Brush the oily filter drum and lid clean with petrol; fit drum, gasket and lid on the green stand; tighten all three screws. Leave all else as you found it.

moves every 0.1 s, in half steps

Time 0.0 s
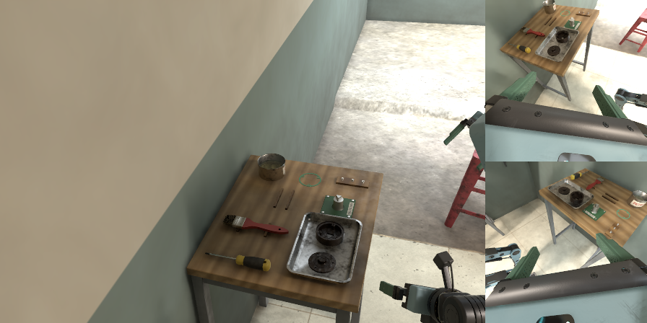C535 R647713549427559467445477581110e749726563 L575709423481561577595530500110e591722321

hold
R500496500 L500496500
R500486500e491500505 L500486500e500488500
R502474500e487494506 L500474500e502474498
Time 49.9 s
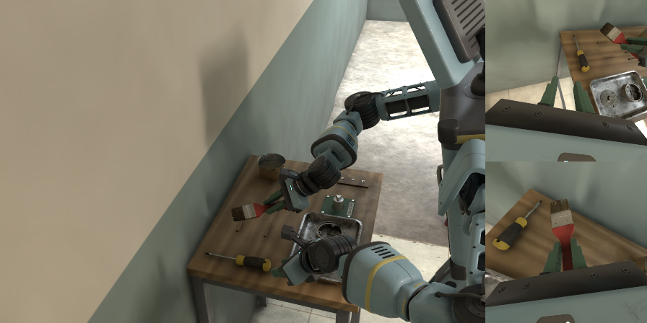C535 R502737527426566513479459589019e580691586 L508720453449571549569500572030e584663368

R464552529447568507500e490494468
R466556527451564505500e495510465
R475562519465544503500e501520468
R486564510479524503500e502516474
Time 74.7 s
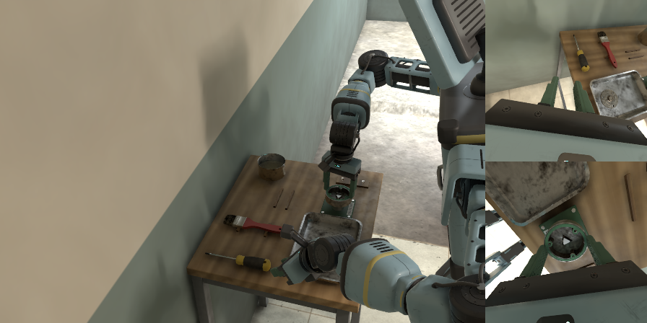C535 R560747553499600498417500555075e595672620 L508720453449571549570500572030e582658369

hold
R500502500
hold
hold
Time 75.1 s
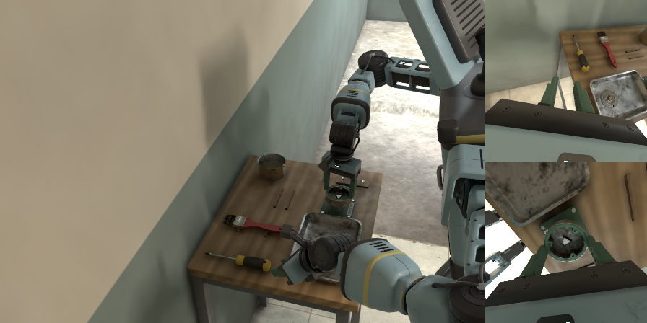C535 R560747553499600499417500555075e595672620 L508720454449571549570500572030e582658369

hold
R500502502500500500508
hold
hold
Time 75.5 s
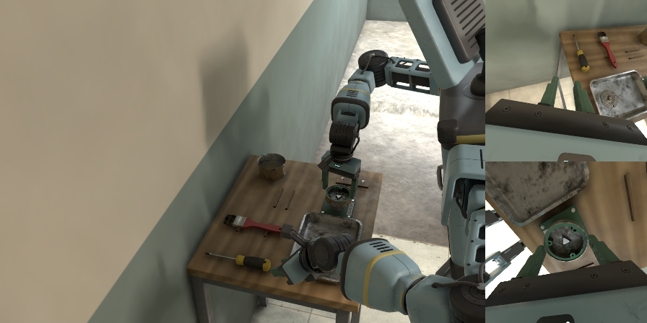C535 R560747553499600498417500555083e596672620 L508720454449571549570500572030e582658369

hold
hold
hold
R502484500 L512506514500502500500
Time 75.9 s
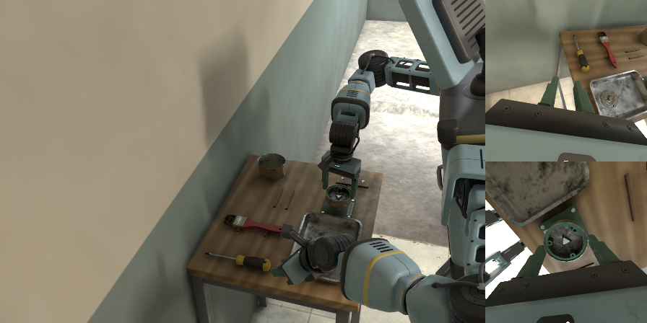C535 R560747553499600498417500555083e596672621 L508720453449571549570500572030e582658369

R502464502500502502496 L526512530498508500504e503568496
R501444518497506506500 L538516546498512498500e506620499
R505438539494514511491 L547520555496514497504
R508452570489524521500 L554526562496516497500
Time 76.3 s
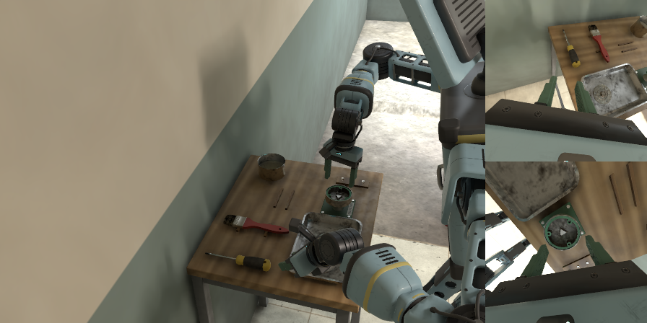C535 R561736557495600497420498560070e601666626 L515723462454572551575500567036e583679369

R509468596484532526492e617490587 L551520566496518497500
R511476609482536530500e638498582 L552520564496516497500
R511478607482536530491e646506567 L550520562496516497504
R509476606482538530500e650510552 L552522560497516495500
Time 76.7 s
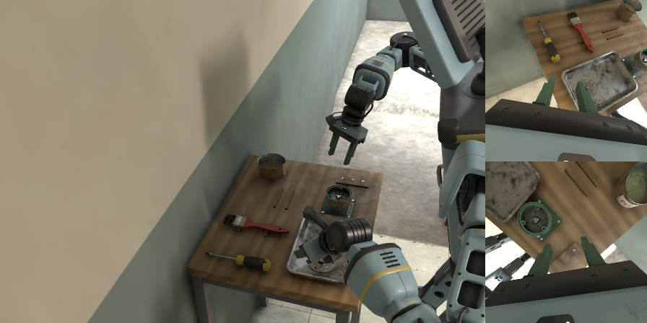C535 R562731576475596489436492576056e629666643 L525727474460574554581501558040e580696376

R509476608482538530491e649508535 L552524560497516495500
R511476609482536530500 L549528555496514497500
R511476611482536530491 L543532551498514498500
R510474613482538530500 L533544539
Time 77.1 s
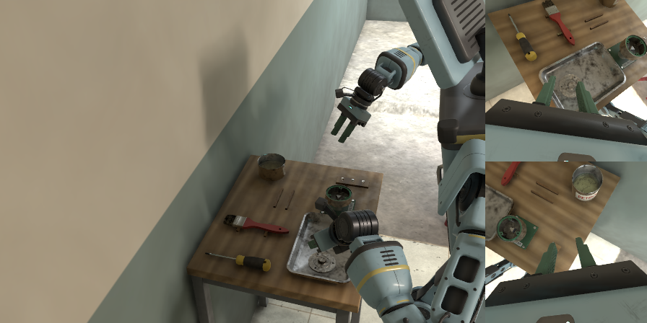C535 R564725600451586487461492592038e660668648 L536732487468576557587501549040e577709385

R511476609484536528495 L523552523498504500500
R509478592486530524500 L516548514
R507484568489522519500 L509534507
R503492537494512511500 L504520503
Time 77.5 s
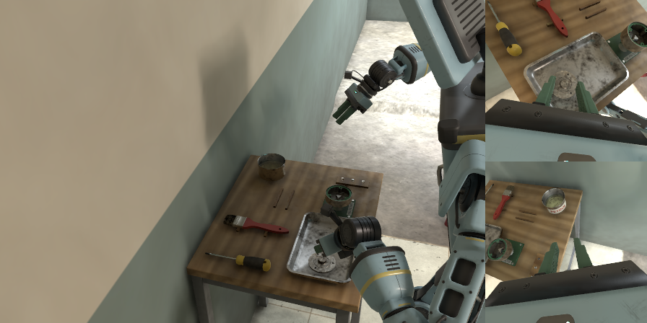C535 R567720622431572492487499599030e679667645 L541743492470577557589501546040e579715388

R500498514 L500508500
R498500502500502500500
hold
L500500500
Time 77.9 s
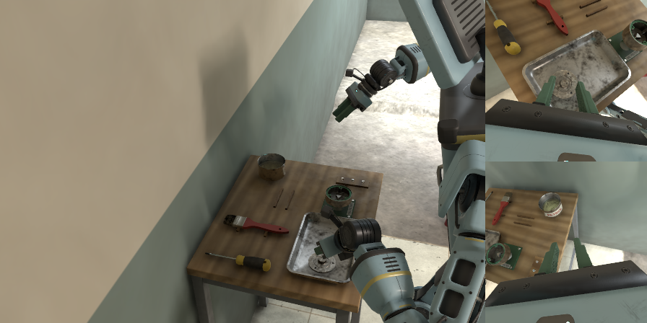C535 R567720624430571493490499599030e680667644 L541744492470577557589501546040e580715388

hold
hold
R500500500 L494532511500500498500
L489562523
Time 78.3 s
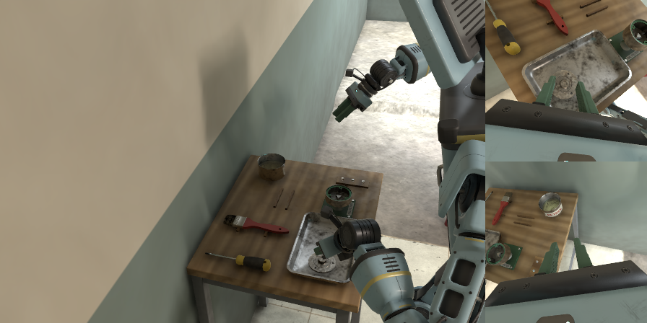C535 R567720624430571493490499599030e680667644 L540744492470576557589501546040e580717389

L491568523
L492554515
L497532506
hold
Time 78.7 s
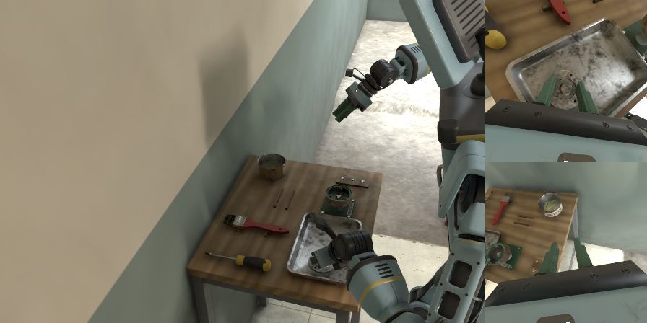C535 R567720624430571493490499599030e680667645 L539758496471577557589500546040e582722393

hold
L500500500500500500460
hold
hold
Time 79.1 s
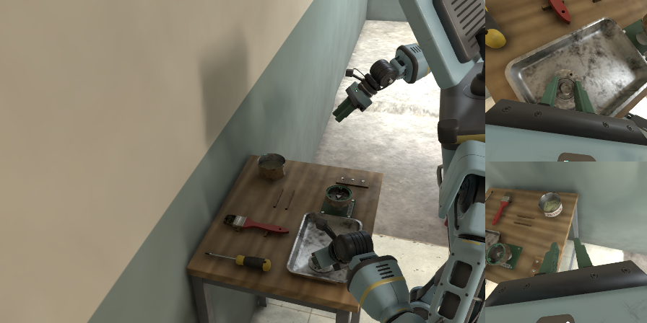C535 R567720624430571493490499599030e680667644 L539758496471577557589500546023e583722393

hold
hold
hold
L500490500
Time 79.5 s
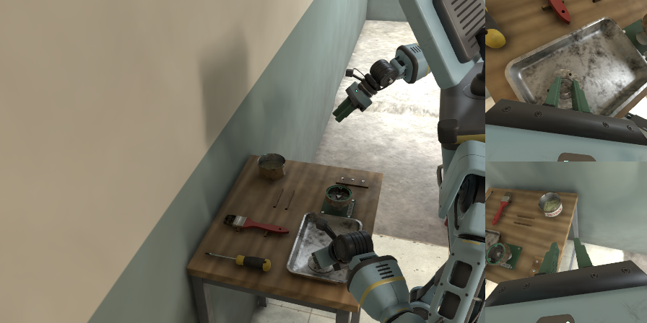C535 R567720624430571493490499599030e680667644 L539758496471577557589500546021e583722393

L500476500
L500450502
L501432506500502500500
L510430528500510500500
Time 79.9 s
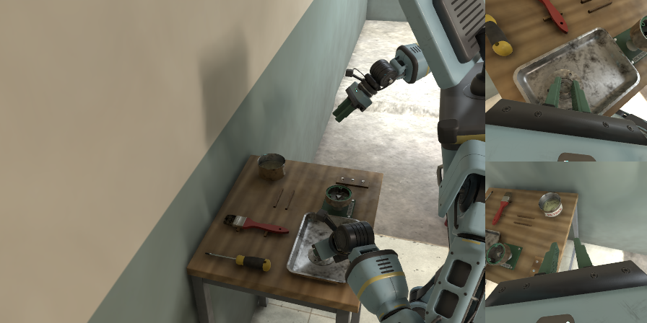C535 R567720624430571493490499599030e680667644 L539748497471577557589500545021e579721394

L521442551500518500500
L528460577500526500500
L533476592502532500500
L537482596502534500500
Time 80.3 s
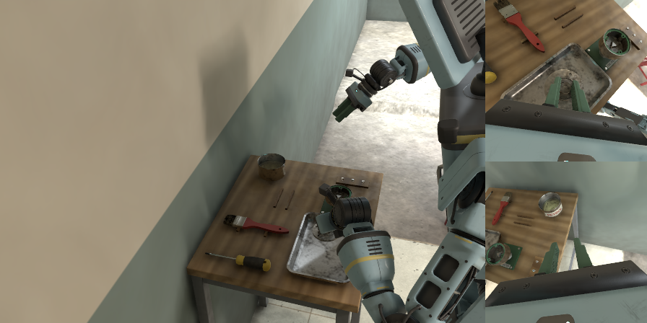C535 R567720624430571493490499599030e680667644 L544739512482577561596500529021e570724407

L537482596500534500500
L537484594500532500500
L537484594500532500500
L537484594502532498500
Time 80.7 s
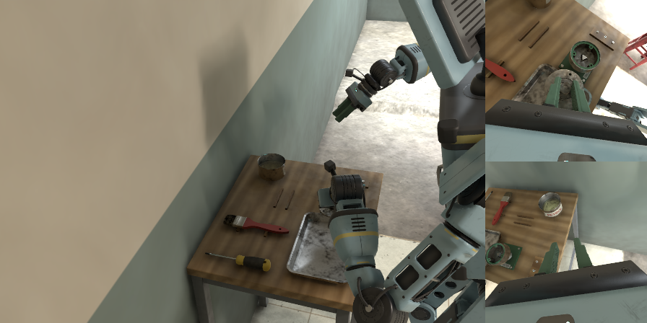C535 R567720624430571493490499599030e680667645 L552736532497577564600500504021e561727428

L534486590502532498500
L528504575500522500500
L522518560500512500500
L514524540
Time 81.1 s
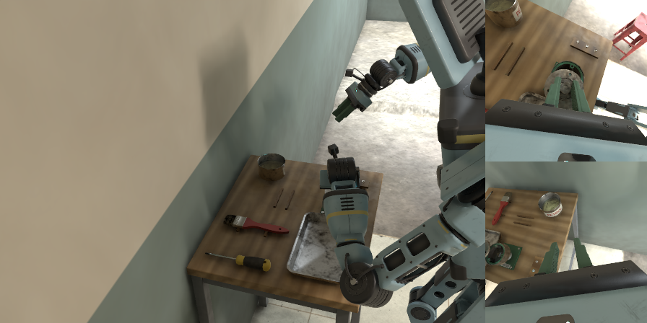C535 R567720624430571493490499599030e680667645 L558736548508577563599499488021e558726444

L509520523
L505514511
hold
hold
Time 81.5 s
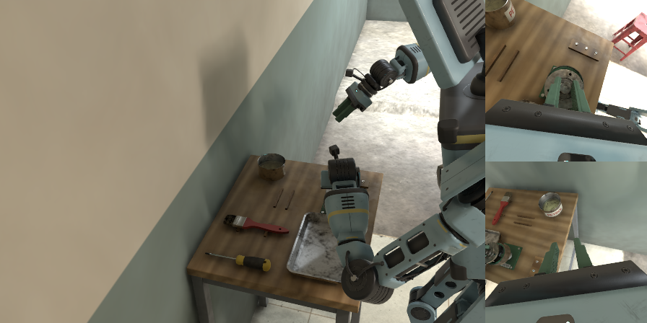C535 R567720624430571493490499599030e680667644 L560740553509577564599499487021e559727446

hold
hold
hold
hold
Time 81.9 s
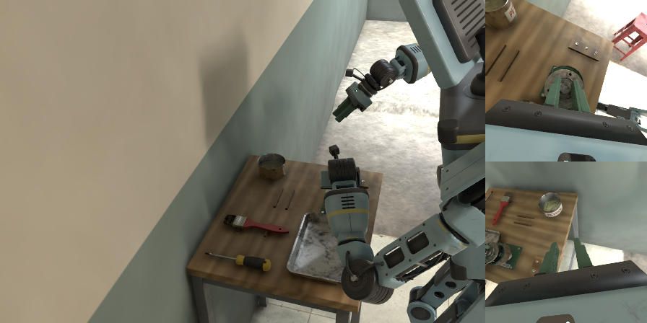C535 R567720624430571493490499599030e680667644 L560740553509577564599499487021e559727446

L503502507
L504506515500502502500
L504508517
L502508512
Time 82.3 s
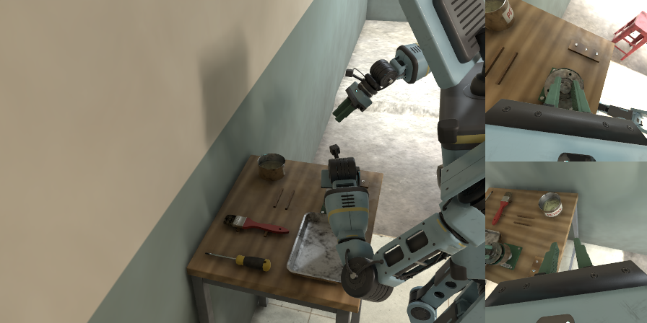C535 R567720624430571493490499599030e680667644 L560741555509577563599500486021e560727449

L503506507
hold
hold
hold
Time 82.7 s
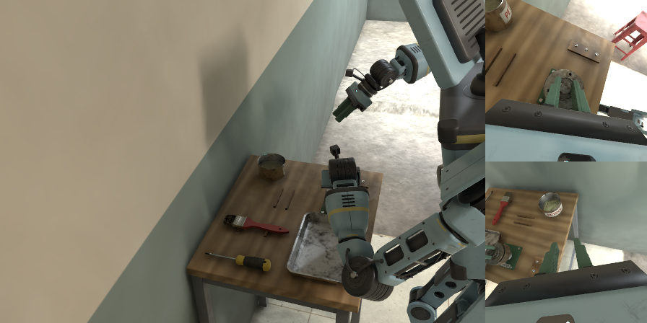C535 R567720624430571493490499599030e680667644 L561742556509577563599500486021e560728449

hold
hold
hold
L500502500
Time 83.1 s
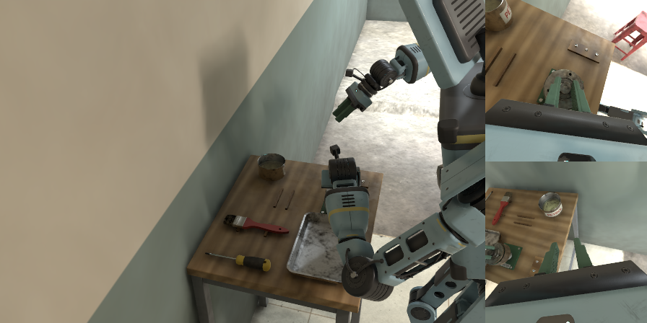C535 R567720624430571493490499599030e680667644 L561742556509577563599500486021e560728449

L500504500
L500506500
L500506498
hold
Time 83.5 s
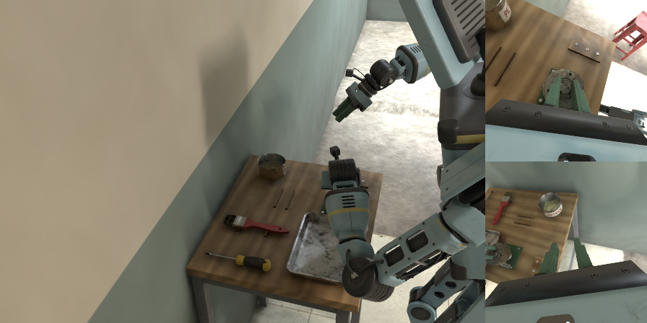C535 R567720624430571493490499599030e680667644 L561743556509577564599500486021e560728449

hold
L500502500
hold
L500500500
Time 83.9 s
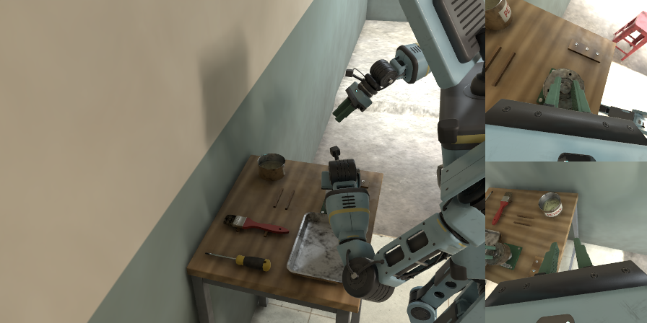C535 R567720624430571493490499599030e680667644 L561743556509577564599500486021e560728449

hold
hold
hold
hold
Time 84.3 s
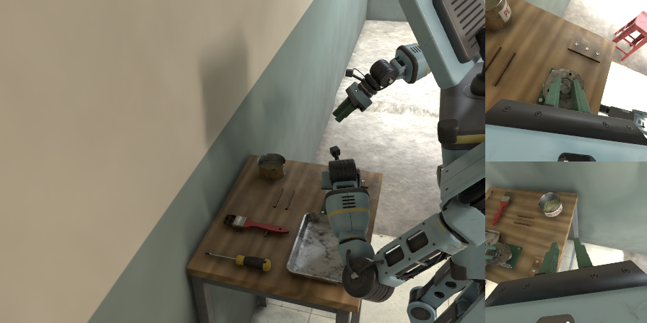C535 R567720624430571493490499599030e680667644 L561743556509577564599500486021e560728449

hold
hold
hold
L500500500500500500523
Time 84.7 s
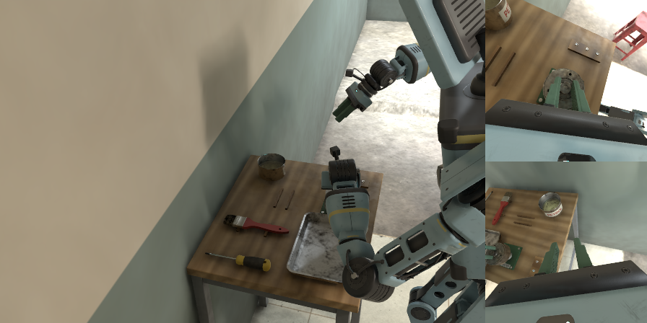C535 R567720624430571493490499599030e680667644 L561743556509577564599500486021e560728449

hold
hold
hold
hold
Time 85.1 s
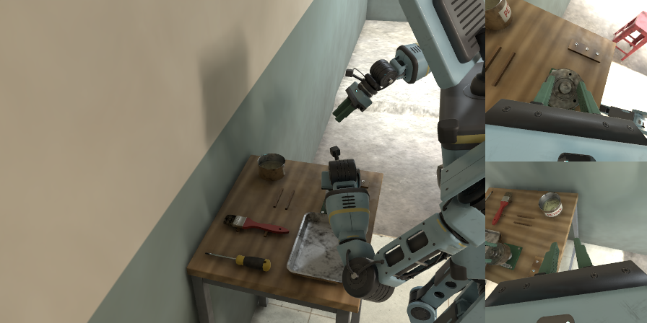C535 R567720624430571493490499599030e680667644 L561743556509577564599500486044e560728449

hold
R503504490505488497500 L499484492
R509510479511476493497 L497464481500498500500
R513516467516464488500 L487448462500494500500
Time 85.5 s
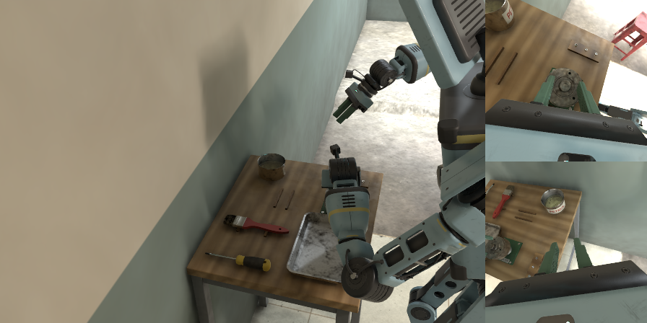C535 R567720623432572491484497599030e679667645 L561741555509577564599500486044e559727448

R516520460520454485500 L478444444500490500497
R518522456523450483500 L464458424502484500500
R520524456523450483500 L454476409502478500500
R520522458523450483500 L447488402502474500500
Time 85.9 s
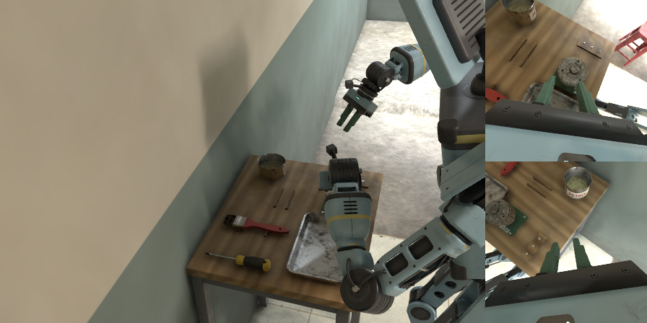C535 R571725614445581482452487587027e674668646 L555731541502576565600501496041e557724434

R520522458522450485497 L445488401502472500500
R520522460520452485500 L445488401502472500500
R519522462521452483500 L445488401502472500496
R519520462523450483500 L446488399502472500500
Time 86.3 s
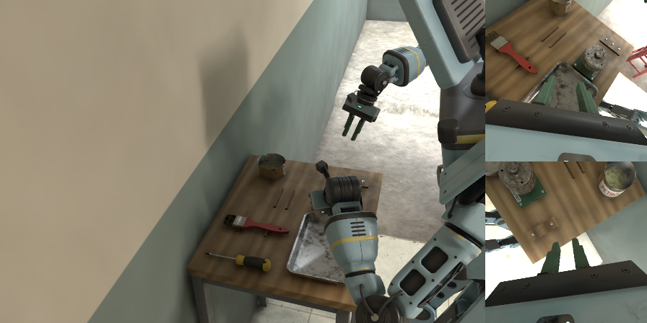C535 R576730605465591478419482556024e665669647 L541728517487575565598501519038e562720413

R519520462523450483500e443498504 L446488399504472503500
R519520462523452483500 L448488400504472503500
R519520464522452485497 L446488399502472500497e542460417
R519520466522452485500 L445486401502472500500
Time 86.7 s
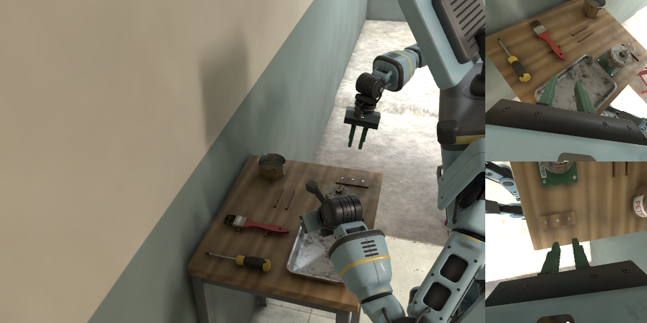C535 R580734597482597484404486525024e653669648 L531725497474573563593501537034e570712393

R519524464523452483497 L446488399502472500500
R520534460521452483500 L446488397502472502500
R520544458518458486500 L446486399502472502497
R516556462513472492500 L446488399502472500500
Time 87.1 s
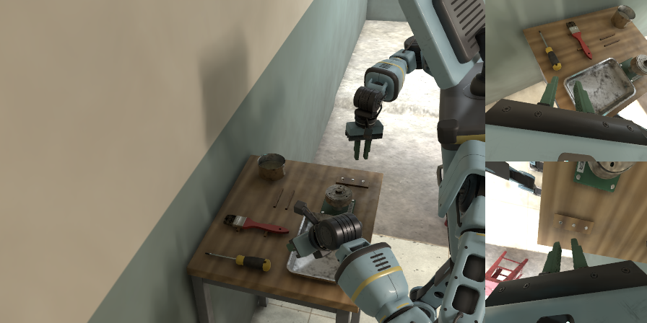C535 R584741588498600497401498484021e638671645 L518722473460572557582501558031e579699377

R513562467507486495500 L447488402502472500500
R510554475 L457488417502476502500e535452467
R506542483 L468492439502482502500e529482482
R503524490 L483496465
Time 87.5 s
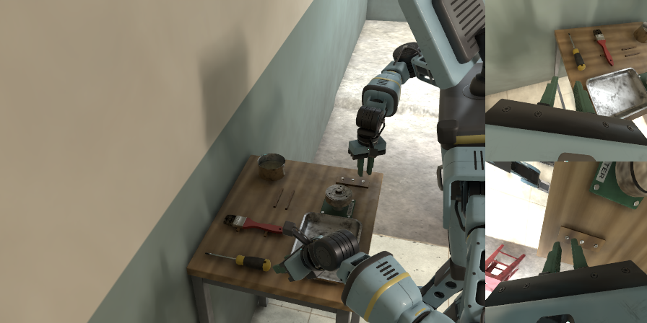C535 R587753582501600500403500478021e631677643 L509720455450571550571500571031e587688370

L494496487500496500500
R500502500 L498502498
hold
hold
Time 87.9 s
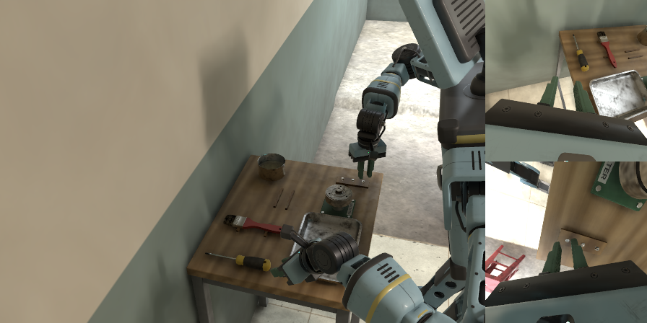C535 R587754582500600500402500478021e630677642 L508720453449571549569500572031e587688370

hold
hold
R498514500
R494528499
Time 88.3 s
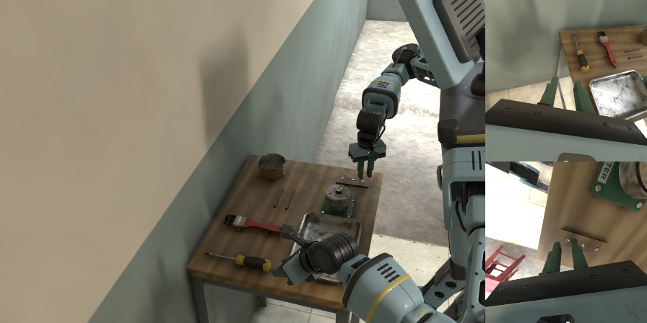C535 R587755582500600500402500478021e630678642 L508720453449571549569500572031e587688370

R496530499
R498522500e492504497
R500512498
R500504500
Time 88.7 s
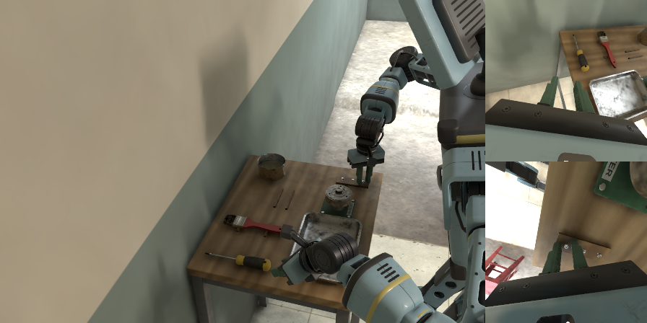C535 R586760582500600500403500478021e628680641 L508720453449571549569500572031e587688370

hold
R500500500500500500480
R500500500
hold
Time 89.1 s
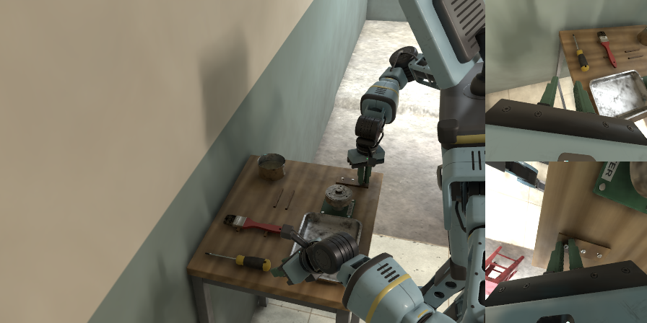C535 R586760582500600500403500478009e629680641 L508720453449571549569500572031e587688370

hold
hold
hold
R500492500
